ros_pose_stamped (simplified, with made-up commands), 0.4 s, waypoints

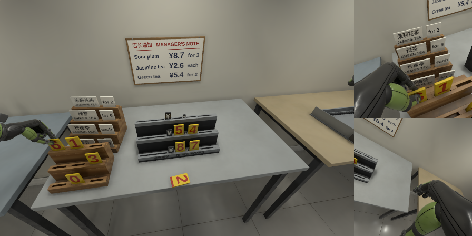R 411 -336 474, 0 0 -100, 100 0 0, 96, tips 15 -12 123, 21 106 124, 4 106 125, -13 107 122, -28 104 102. L 433 562 187, 18 -40 -90, -95 -30 -5, 0, tips 15 -35 125, 17 -53 126, 7 -43 74, -10 -41 66, -21 -39 59. Base. Head 9 37. Camera 107 14 604, 79 12 -61, 15 -99 0
right_pose: {position: {x: 0.4113, y: -0.3356, z: 0.4743}, orientation: {x: -0.708, y: -0.707, z: 0.000, w: 0.001}}
right_gripper: {position: 0.0960}
right_thumb: {thumb_x: 0.0149, thumb_y: -0.0120, thumb_z: 0.1231}
right_index: {index_x: 0.0211, index_y: 0.1056, index_z: 0.1242}
right_middle: {middle_x: 0.0039, middle_y: 0.1063, middle_z: 0.1253}
right_ring: {ring_x: -0.0125, ring_y: 0.1067, ring_z: 0.1216}
right_little: {little_x: -0.0282, little_y: 0.1044, little_z: 0.1022}
left_pose: {position: {x: 0.4328, y: 0.5618, z: 0.1871}, orientation: {x: 0.782, y: -0.581, z: 0.197, w: 0.111}}
left_gripper: {position: 0.0000}
left_thumb: {thumb_x: 0.0152, thumb_y: -0.0349, thumb_z: 0.1246}
left_index: {index_x: 0.0167, index_y: -0.0532, index_z: 0.1258}
left_middle: {middle_x: 0.0066, middle_y: -0.0435, middle_z: 0.0737}
left_ring: {ring_x: -0.0096, ring_y: -0.0405, ring_z: 0.0656}
left_little: {little_x: -0.0211, little_y: -0.0390, little_z: 0.0595}
base: {forward: 0.0000, left: 0.0000, turn_left: 0.000}
head: {pan: 0.150, tilt: 0.651}

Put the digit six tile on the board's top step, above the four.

right_pose: {position: {x: 0.4112, y: -0.3358, z: 0.4743}, orientation: {x: -0.708, y: -0.707, z: 0.000, w: 0.001}}
left_pose: {position: {x: 0.4325, y: 0.5621, z: 0.1904}, orientation: {x: 0.779, y: -0.584, z: 0.196, w: 0.112}}
left_thumb: {thumb_x: 0.0160, thumb_y: -0.0418, thumb_z: 0.1215}
left_index: {index_x: 0.0173, index_y: -0.0450, index_z: 0.1228}
left_middle: {middle_x: 0.0066, middle_y: -0.0435, middle_z: 0.0707}
left_ring: {ring_x: -0.0096, ring_y: -0.0405, ring_z: 0.0626}
left_little: {little_x: -0.0202, little_y: -0.0390, little_z: 0.0563}
base: {forward: 0.0000, left: 0.0002, turn_left: 0.000}
